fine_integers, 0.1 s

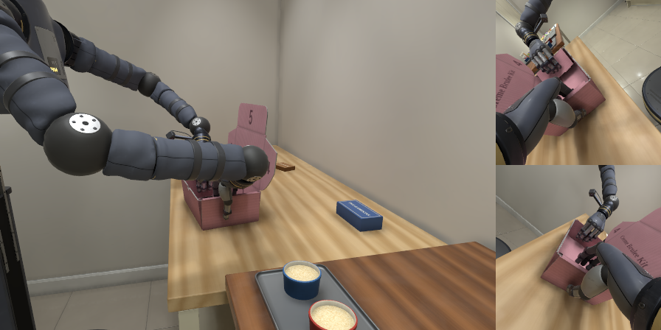R 512 -138 51, -5 32 -95, -15 93 32, 51, tips 15 13 124, 21 77 125, 4 81 125, -12 76 122, -27 78 109. L 473 78 36, 0 -12 -99, -1 99 -12, 3, tips 16 -37 123, 21 -55 126, 6 -54 125, -13 -51 122, -27 -51 110. Base. Camera 410 -903 357, 21 95 -25, 98 -22 0
51233,-13754,5139,2511,-30654,-5084,5129,1504,1296,12448,2060,7710,12501,380,8140,12525,-1234,7595,12163,-2744,7768,10921,47342,7791,3557,208,-31343,1957,254,1633,-3664,12305,2119,-5479,12646,644,-5356,12514,-1272,-5135,12224,-2709,-5144,10957,0,0,0

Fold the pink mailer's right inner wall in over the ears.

51287,-13920,4253,2879,-30911,-3485,4183,1504,1786,12448,2062,7069,12500,380,7636,12525,-1234,7523,12163,-2745,7377,10921,47321,7872,3259,222,-31326,1907,0,1935,-7470,10103,1856,-2582,11140,533,-4327,11981,-1181,-4648,12024,-2647,-5076,10934,5,0,0
